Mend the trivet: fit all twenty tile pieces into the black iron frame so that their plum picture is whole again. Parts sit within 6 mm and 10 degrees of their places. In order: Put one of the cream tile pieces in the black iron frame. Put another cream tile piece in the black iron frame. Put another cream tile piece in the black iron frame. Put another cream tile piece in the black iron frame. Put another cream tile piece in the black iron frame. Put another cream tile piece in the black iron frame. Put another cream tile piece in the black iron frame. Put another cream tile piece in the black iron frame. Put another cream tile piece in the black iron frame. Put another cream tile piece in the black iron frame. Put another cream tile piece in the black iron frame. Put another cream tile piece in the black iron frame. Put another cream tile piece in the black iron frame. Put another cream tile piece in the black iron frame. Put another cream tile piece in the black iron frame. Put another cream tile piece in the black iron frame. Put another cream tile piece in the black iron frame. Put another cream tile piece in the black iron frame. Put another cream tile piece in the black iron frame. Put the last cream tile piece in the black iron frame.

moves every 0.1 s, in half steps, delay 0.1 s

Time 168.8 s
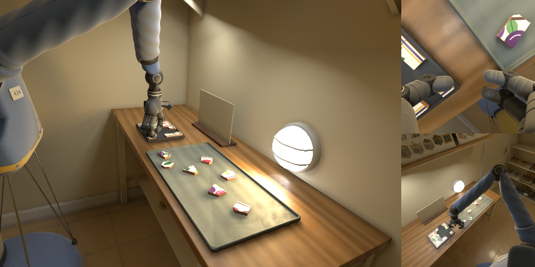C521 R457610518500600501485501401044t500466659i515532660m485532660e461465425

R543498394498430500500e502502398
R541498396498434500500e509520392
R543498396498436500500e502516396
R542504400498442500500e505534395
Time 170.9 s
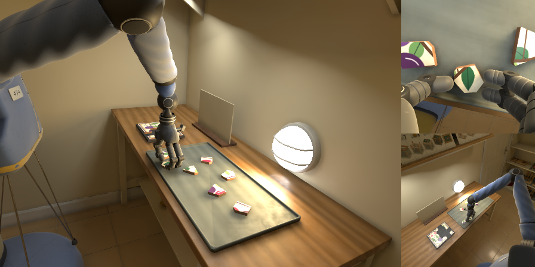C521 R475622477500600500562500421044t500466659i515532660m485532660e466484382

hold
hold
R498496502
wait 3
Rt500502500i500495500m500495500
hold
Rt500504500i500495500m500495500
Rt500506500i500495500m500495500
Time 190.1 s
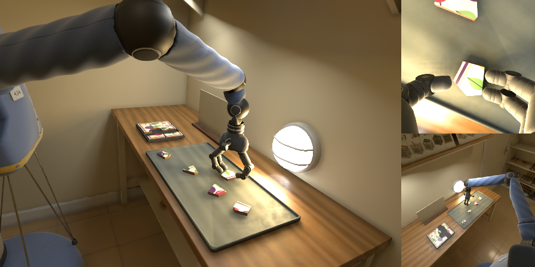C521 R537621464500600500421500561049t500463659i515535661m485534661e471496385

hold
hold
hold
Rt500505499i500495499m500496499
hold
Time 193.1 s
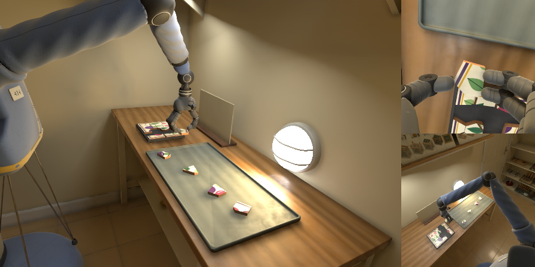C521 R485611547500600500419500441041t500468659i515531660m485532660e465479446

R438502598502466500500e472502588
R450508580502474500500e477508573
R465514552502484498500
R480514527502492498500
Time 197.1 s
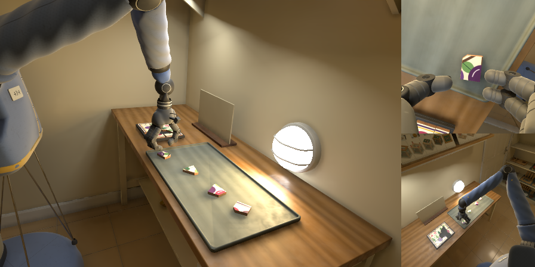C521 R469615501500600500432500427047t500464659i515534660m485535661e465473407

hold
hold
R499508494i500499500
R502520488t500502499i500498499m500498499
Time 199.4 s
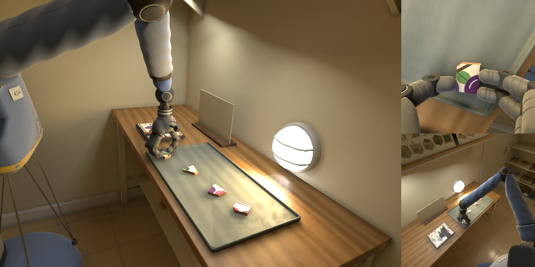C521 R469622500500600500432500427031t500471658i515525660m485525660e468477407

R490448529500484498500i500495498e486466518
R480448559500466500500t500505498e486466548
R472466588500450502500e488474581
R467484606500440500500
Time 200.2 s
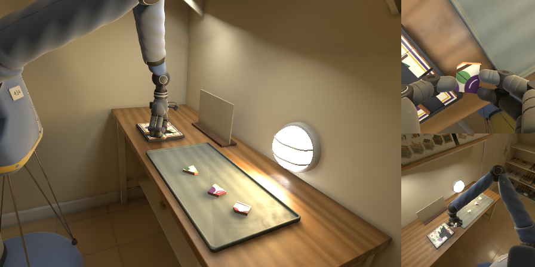C521 R460611531499600499491499400031t500472659i515525660m485525660e460466440

R466496608502434500500e469492604
R464498609502434500500
R468500602502442498500
R470504590502454498500
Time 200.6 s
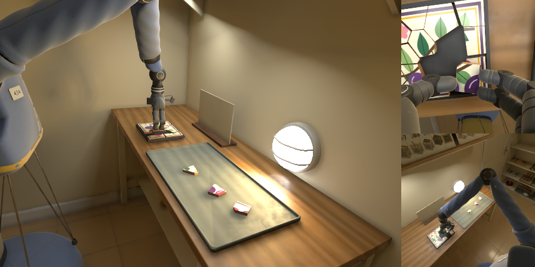C521 R452611554500600499540500408031t500472659i515525660m485525660e452464463

R479512563502470500500
R486518538500484500500
R493512515
R497502504502498498500
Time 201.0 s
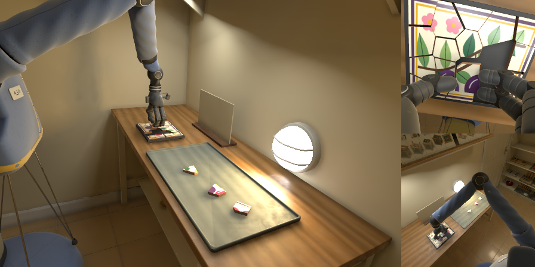C521 R449614565500600499557500418031t500472659i515525660m485525660e449467472

R498496500
hold
R498498500
R500504498500502500500
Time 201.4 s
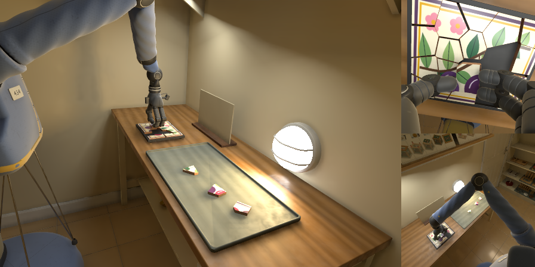C521 R448614566500600500557500418031t500472659i515525660m485525660e449467472

R501510496500504500500
R501508496
R498506498
R498506500
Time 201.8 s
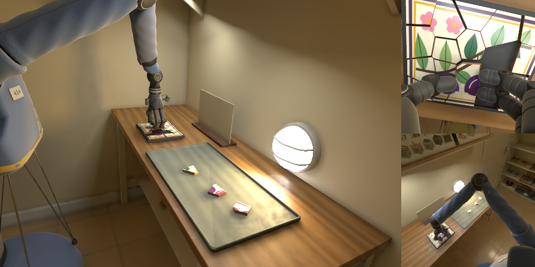C521 R449616565500600500556500417031t500472659i515525660m485525660e450468472

R498510502
R498510502
R496510501
R493506503
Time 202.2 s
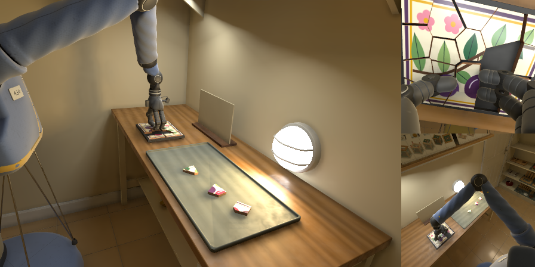C521 R449618565500600500556500417031t500472659i515525660m485525660e451470473

hold
R495498503
hold
hold
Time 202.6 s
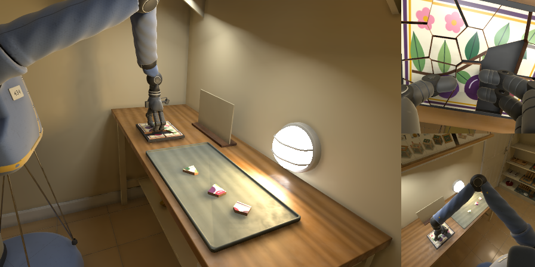C521 R448619566500600500556500417031t500472659i515525660m485525660e451470473

hold
Rt500503499i500497499m500498499
R498496500t500499500i500499500m500499500
Rt500498500i500502500m500502500
R498492502t500497500i500503500m500503500
R498476502500502500500t500494500i500508500m500507500
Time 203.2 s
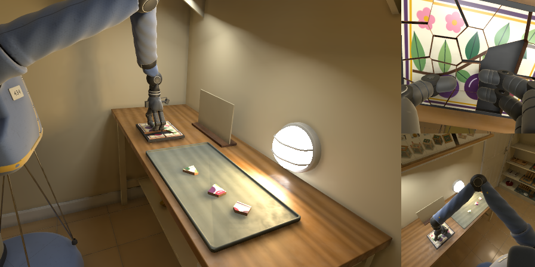C521 R448619565500600500556500417033t500470659i515525661m485526660e451470473

R501458494500506500500i500508500m500507500
R519456465500524500500e507478456
R540462432500544500500e523486427
R553476409500560502500e537500405
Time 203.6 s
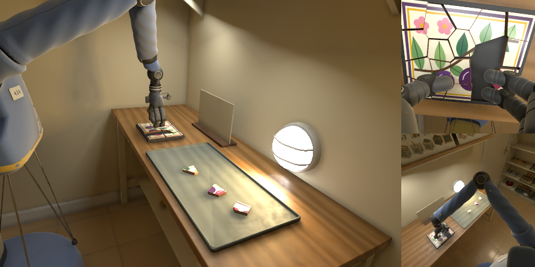C521 R451611561500600500545500411045t500465659i515533661m485533661e451466468

R559490400500568502500
R559498400500572500500
R554498405498572500500
R552498410498572500500e528518412
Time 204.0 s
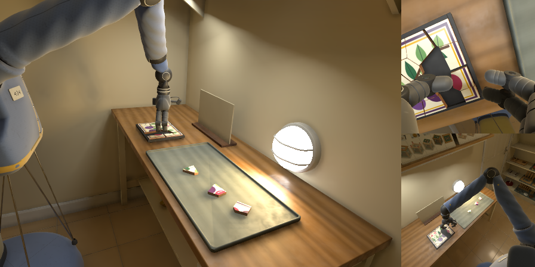C521 R464610539500600501496501400046t500465659i515534661m485533661e459467446

R550498414498572500500e523518417
R547498416498572500500e521520416
R547498418498572500500e518522418
R547498420498572500500e516526422
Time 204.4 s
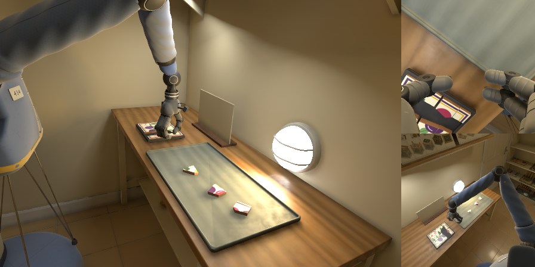C521 R475609521500600501445501416046t500465659i515534661m485533661e464471426

R546498423500572500500e511524423
R544498423500570500500e507522426
R544498423498570500500e506522428
R544498423498572500500e504524427
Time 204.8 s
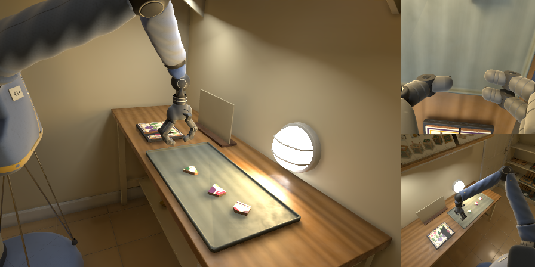C521 R487610502500600501407500462046t500465659i515534661m485533661e467476404

R545498425498572500500e501522431
R543498425498572500500e501526433
R543498427500572500500e499526434
R543498425500572500500
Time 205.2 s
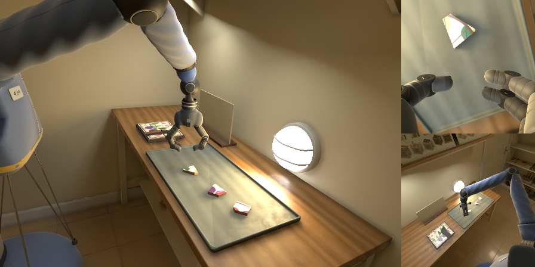C521 R497610485500600501401500516046t500465659i515534661m485533661e467481388

R544498423498570500500
R544496423498570500500
R544496423498572500500e491522443
R546496421498572500500e489518445
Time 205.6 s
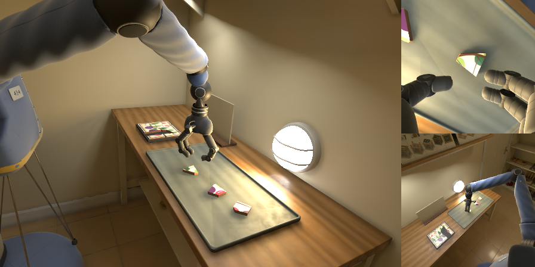C521 R505610471500600501419499559046t500465659i515534661m485533661e465485378

R546496421498572498500e490524447
R547498420498572498500e490526447
R547498416500572500500e488526449
R550498412500570500500e487526451
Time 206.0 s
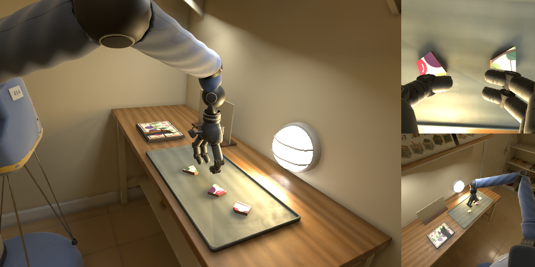C521 R516610453500600500461500592046t500465659i515534661m485533661e463489365

R552498410498570500500e489526455
R555496407498572500500e490528459
R558498403498570498500e489528461
R556504403498566498500e491526465
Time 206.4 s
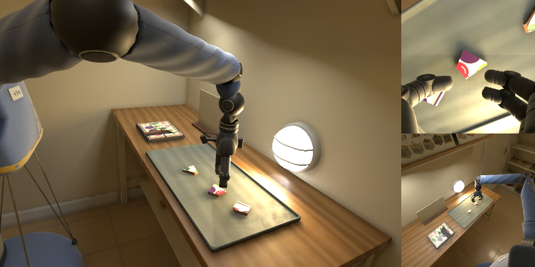C521 R528610433499600500514500599046t500465659i515534661m485533661e460494355

R550510410498556498500e495526475
R535520436498540500500e499528484
R522524463498526498500e505526495
R509516485498512498500
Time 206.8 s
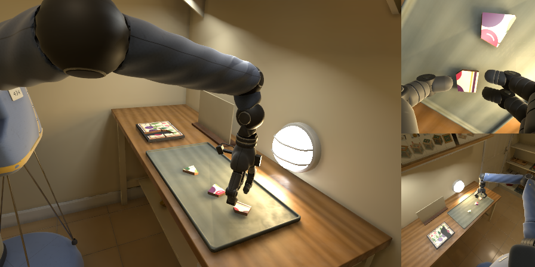C521 R538613417499600500549500587046t500465659i515534661m485533661e458499348

hold
hold
hold
R499510504
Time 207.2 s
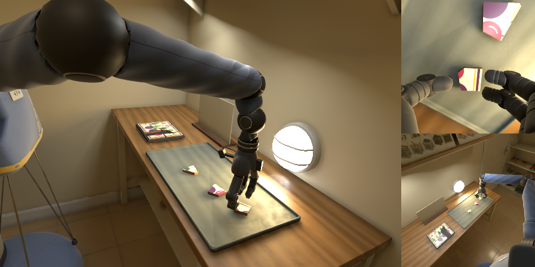C521 R539615415500600500552500586046t500465659i515534661m485533661e458501348

R503522507
R501526506
R499520504
R498512502
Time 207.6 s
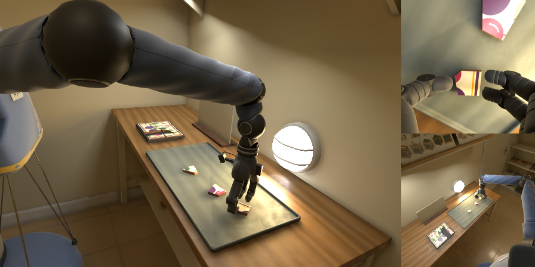C521 R539621416500600500551500586046t500465659i515534661m485533661e459503349

R498506500
hold
hold
hold
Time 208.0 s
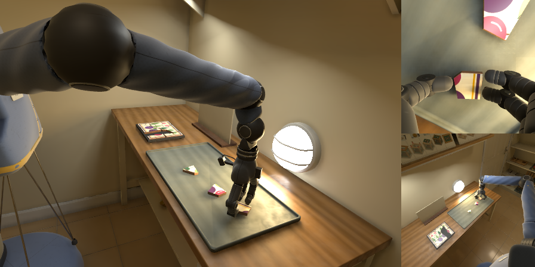C521 R539622416500600500551500586046t500465659i515534661m485533661e459504349

Rt500503500i500496500m500494500
hold
Ri500495500
Rt500506500i500494500m500494500
Rt500501500i500494500m500499500
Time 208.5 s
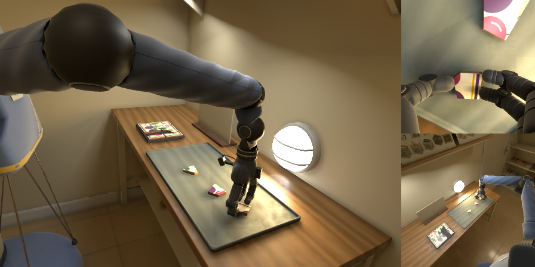C521 R539622416500600500551500586039t500468659i515530661m485528661e459504349

Ri500499499m500499499
Rt500503498i500499499m500498499
Rt500505497i500498498m500497498
Rt500506497i500496498m500495498
hold
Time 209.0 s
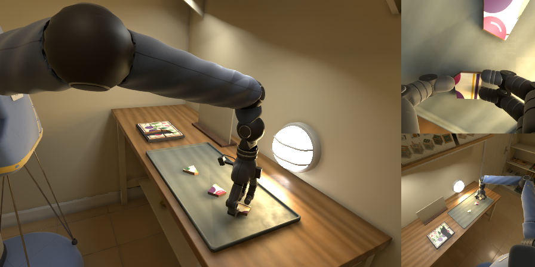C521 R539622416500600500551500586037t500468659i515528660m485528660e459504349

R498486502
R498466502
R486450518500492500500e496474507
R466444546500478500500
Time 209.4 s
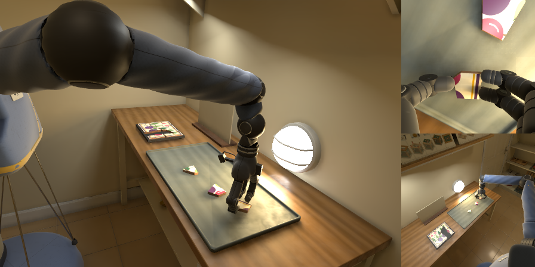C521 R539618416500600500551500586037t500468659i515528660m485528660e459503348

R446456577500466500500
R434476597500456500500
R426492604500450502500e516480542
R426496606500446502500
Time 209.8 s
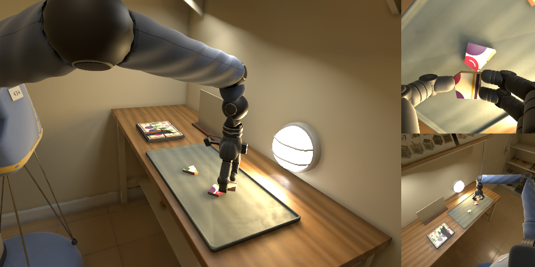C521 R528611433501600500526500597037t500468659i515528660m485528660e459497352

R426496608500442500500
R424498607500440500500e522488555
R424496607500438502500e520482561
R424496607502436502500e521482569
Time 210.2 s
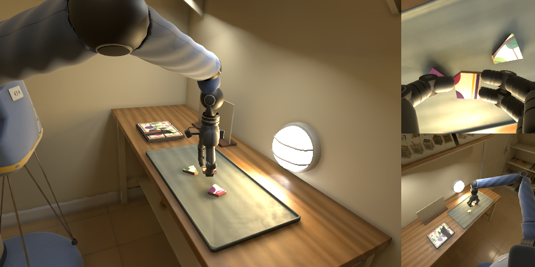C521 R512611455501600499483501598037t500468659i515528660m485528660e462492362

R424498605502434502500e519484569
R426496606502432500500e520486575
R424496605500432500500e519486579
R424496607500434502500e518484585
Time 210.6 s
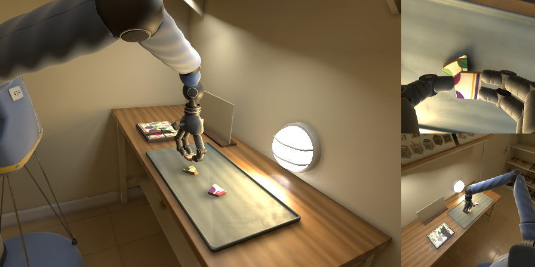C521 R496611478501600500437501578037t500468659i515528660m485528660e466487378

R426498608502434502500e513484588
R426498606502434500500e510486592
R424496605502434500500e508488595
R424496605500436500500e505488599
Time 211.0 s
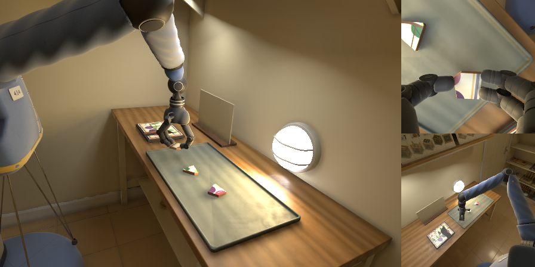C521 R480611501501600500408501539037t500468659i515528660m485528660e469482398

R424498605500438500500e500490602
R424498605502440502500e496490603
R426496606502444502500e492490604
R426496606502448500500e487494606
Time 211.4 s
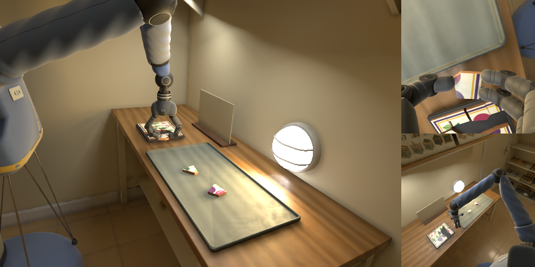C521 R464611523500600499400500493037t500468659i515528660m485528660e469479422

R429500602502452500500e484498603
R435502593500458500500
R447506573500470500500
R462514549502482500500
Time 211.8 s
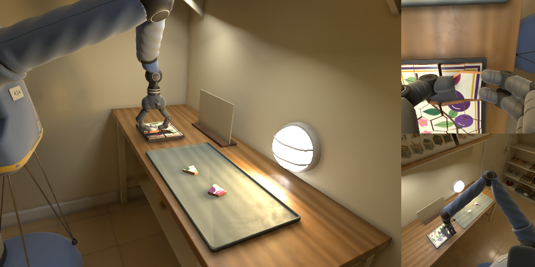C521 R450611544500600499408500461037t500468659i515528660m485528660e465477445

R480514527502490500500
hold
hold
hold
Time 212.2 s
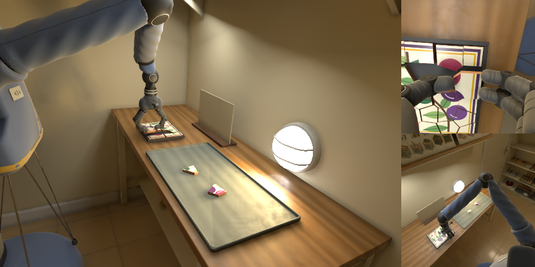C521 R446614548500600500411500455037t500468659i515528660m485528660e463478452

hold
R496506499500498500500
R496516497
R498518498500498500500
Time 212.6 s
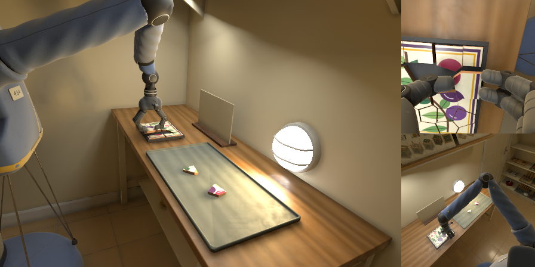C521 R446615548500600500411500454037t500468659i515528660m485528660e464479452

R498514500
R498510500
R498508500500500498500
R498504502
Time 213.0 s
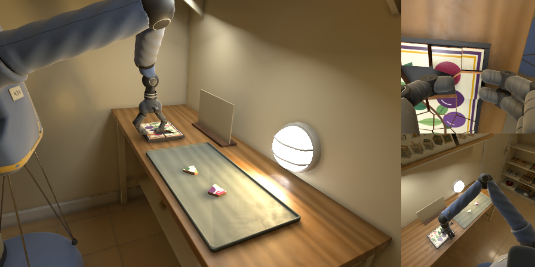C521 R446619548500600500411500454037t500468659i515528660m485528660e465482453

R498502502
hold
hold
hold
Rt500503499i500498500m500497500
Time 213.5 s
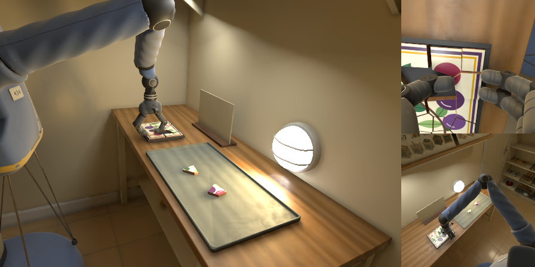C521 R446619548500600500411500454037t500468659i515528660m485528660e465482453

R498496502t500499500i500499500m500499500
Rt500498500i500502500m500502500
R498492502t500497500i500503500m500503500
R498476500t500495502i500508502m500508502
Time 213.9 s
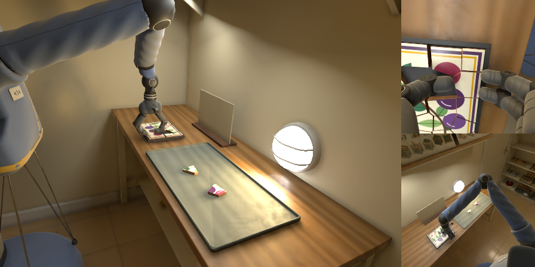C521 R446619548500600500411500453039t500467659i515529660m485528660e465482453

R501458494500504500500m500507502e493474482
R521454465500516500500e501474453
R545462436500528500500e512484421
R565478411500540502500e520500398
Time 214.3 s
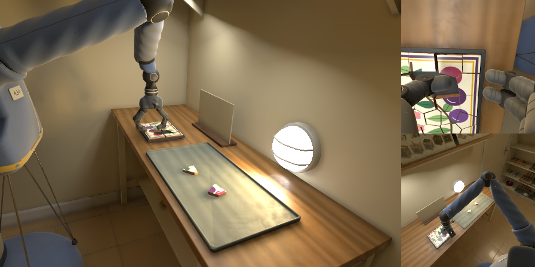C521 R449611543501600500408501461050t500463661i515536662m485535662e464477448

R571492398500548502500e522512390
R572498396500552500500e518516389
R572496396498556500500e513516393
R572496396498558500500e508518396
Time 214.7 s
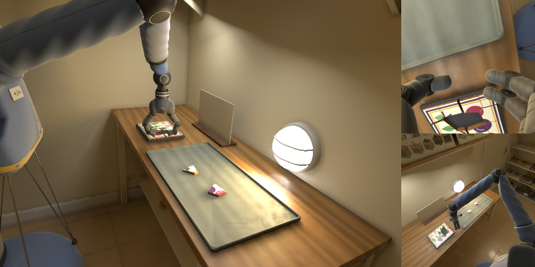C521 R465610521500600501400500495051t500462661i515536662m485536662e468478424

R572498396498560500500e505518395
R572500396498558500500e500520398
R574498396498558500500e497522402
R574498396498556500500e494522407
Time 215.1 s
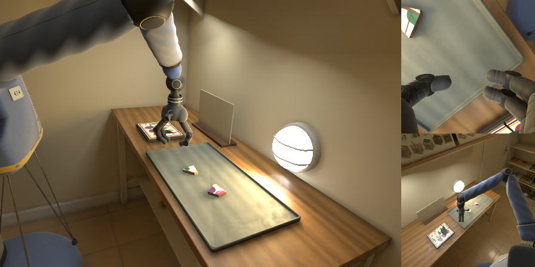C521 R483610496500600501410499544051t500462661i515536662m485536662e468482396

R571498398498552500500e491520413
R566504403498546498500e489522420
R558512412498538498500e490524435
R543520437498526500500
